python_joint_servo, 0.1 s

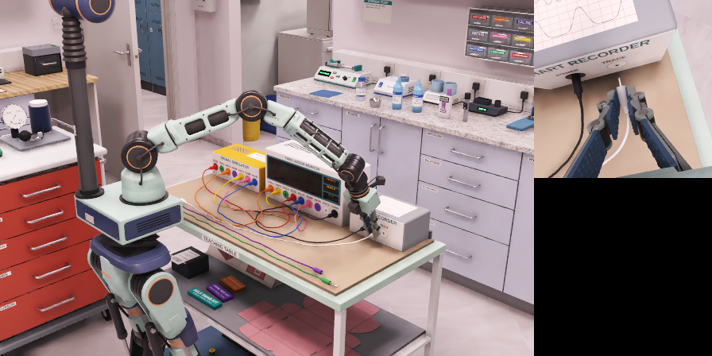R joints 38 63 -13 66 48 41 -76, 604 -444 87, 45 1 -89, 1 -100 -1, 13. Torso joints 432. Base. Camera -983 -1633 1036, 64 68 -36, 73 -69 0
arm.servo_j([0.667, 1.095, -0.219, 1.147, 0.832, 0.722, -1.330])
arm.gripper.move(0.013)
torso.move(0.432)
base.move(0.000, 0.000, 0.000)

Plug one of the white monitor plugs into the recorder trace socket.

arm.servo_j([0.659, 1.140, -0.217, 1.096, 0.832, 0.713, -1.310])
arm.gripper.move(0.000)
